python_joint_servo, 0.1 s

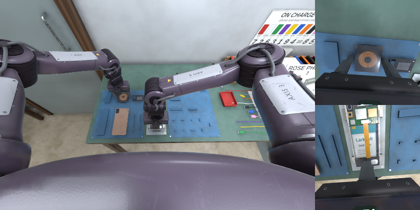R joints 84 10 -111 103 -69 -10 1, 351 7 44, 0 0 -100, 1 -100 0, 0. L joints 90 27 -125 72 -56 10 -42, 554 215 18, 0 0 -100, 1 -100 0, 78. Torso joints 770. Base. Head 0 60. Camera 123 1 661, 49 0 -87, 0 -100 0
right.servo_j([1.472, 0.175, -1.946, 1.790, -1.210, -0.181, 0.016])
right.gripper.move(0.000)
left.servo_j([1.569, 0.476, -2.187, 1.252, -0.972, 0.181, -0.725])
left.gripper.move(0.078)
torso.move(0.770)
base.move(0.000, 0.000, 0.000)
head.move(-0.002, 1.050)

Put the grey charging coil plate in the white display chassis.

left.gripper.move(0.060)
